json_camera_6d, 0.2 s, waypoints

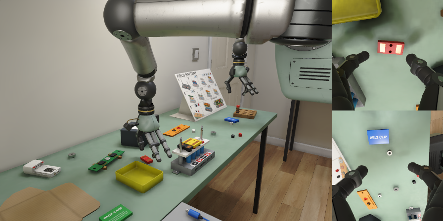R 384 -100 1263, 1 96 28, 68 19 -70, 66, tips 0 -43 141, 23 103 129, 0 41 143, -23 103 129. L -70 151 876, 1 96 27, -63 -20 75, 62, tips 0 41 144, 23 -101 131, 0 -39 146, -23 -103 129. Base. Camera 428, -1 -96 -27
{"right": {"position": [0.384, -0.100, 1.263], "rotation": [0.729, -0.199, 0.654, 0.684, 0.193, -0.704], "gripper": 0.066, "thumb": [0.000, -0.043, 0.141], "index": [0.023, 0.103, 0.129], "middle": [0.000, 0.041, 0.143], "ring": [-0.023, 0.103, 0.129]}, "left": {"position": [-0.070, 0.151, 0.876], "rotation": [-0.777, 0.178, -0.604, -0.629, -0.200, 0.751], "gripper": 0.062, "thumb": [0.000, 0.041, 0.144], "index": [0.023, -0.101, 0.131], "middle": [0.000, -0.039, 0.146], "ring": [-0.023, -0.103, 0.129]}, "base": [0.000, 0.000, 0.000]}

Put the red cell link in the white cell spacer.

{"right": {"position": [0.384, -0.100, 1.263], "rotation": [0.734, -0.206, 0.647, 0.678, 0.193, -0.709], "gripper": 0.066, "thumb": [0.000, -0.042, 0.141], "index": [0.023, 0.102, 0.130], "middle": [0.000, 0.041, 0.143], "ring": [-0.023, 0.102, 0.130]}, "left": {"position": [-0.075, 0.173, 0.886], "rotation": [-0.770, 0.180, -0.612, -0.638, -0.201, 0.744], "gripper": 0.063, "thumb": [0.000, 0.042, 0.145], "index": [0.023, -0.103, 0.128], "middle": [0.000, -0.039, 0.146], "ring": [-0.023, -0.103, 0.130]}, "base": [0.000, -0.001, 0.000]}
